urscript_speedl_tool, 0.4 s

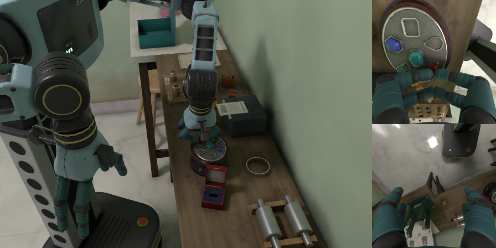R -161 453 358, 0 100 0, 32 0 95, 112, tips 19 -66 131, 19 66 131, -19 66 131, -19 -66 131. L 26 649 717, -3 97 22, -99 0 -13, 2, tips 19 8 107, 19 -9 107, -19 -6 107, -19 6 107. Base. Camera 717, -1 64 77, 100 1 0

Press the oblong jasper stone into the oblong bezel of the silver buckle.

speedl(in_tool([-0.002, -0.001, 0.001, 0.00, 0.00, 0.00]), a=5) # right
rq_move(0) # right
set_thumb([0.000, 0.000, 0.000]) # right
set_index([0.000, 0.000, 0.000]) # right
set_middle([0.000, 0.000, 0.000]) # right
set_ring([0.000, 0.000, 0.000]) # right
speedl(in_tool([-0.006, -0.001, -0.029, 0.00, 0.00, 0.00]), a=5) # left
rq_move(255) # left
set_thumb([0.000, 0.000, 0.000]) # left
set_index([0.000, 0.000, 0.000]) # left
set_middle([0.000, 0.000, 0.000]) # left
set_ring([0.000, 0.000, 0.000]) # left
set_base([0.000, 0.000, 0.000])
